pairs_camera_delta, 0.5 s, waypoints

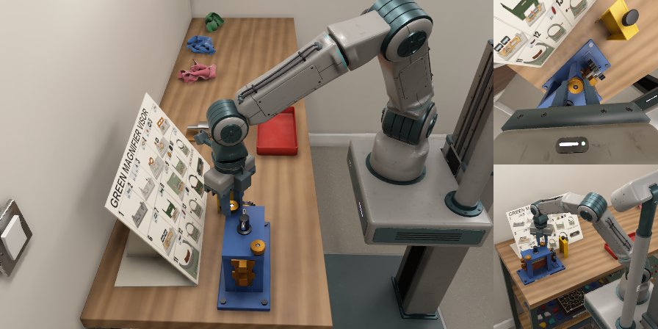R -32 92 916, 2 76 64, 64 -50 58, 29. Base. Camera 1684, -2 -76 -65

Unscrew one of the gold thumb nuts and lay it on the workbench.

position x=-1 y=-1 z=+0 rotation rx=-1.4 ry=-49.9 rz=-41.7 grip=-29 | base forward=+0 left=+0 turn_left=+0.0
